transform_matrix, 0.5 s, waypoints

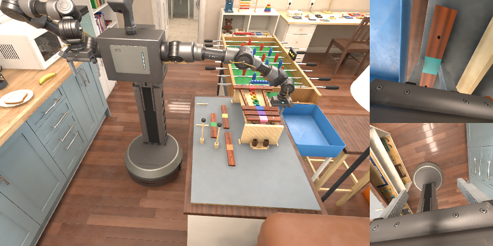R 359 -145 381, 0 0 -100, 0 -100 0, 110. L 128 912 38, 0 0 -100, 5 -100 0, 33. Base. Camera 1196 444 866, -74 -9 -67, -12 99 0
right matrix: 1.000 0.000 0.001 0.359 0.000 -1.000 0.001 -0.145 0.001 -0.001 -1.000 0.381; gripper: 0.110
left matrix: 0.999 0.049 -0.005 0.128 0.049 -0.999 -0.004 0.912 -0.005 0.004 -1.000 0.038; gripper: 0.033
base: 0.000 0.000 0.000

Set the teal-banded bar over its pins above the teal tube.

right matrix: 1.000 0.000 0.001 0.359 0.000 -1.000 0.002 -0.146 0.001 -0.002 -1.000 0.381
left matrix: 0.984 0.180 -0.005 0.134 0.180 -0.984 -0.003 0.899 -0.006 0.002 -1.000 0.213; gripper: 0.025
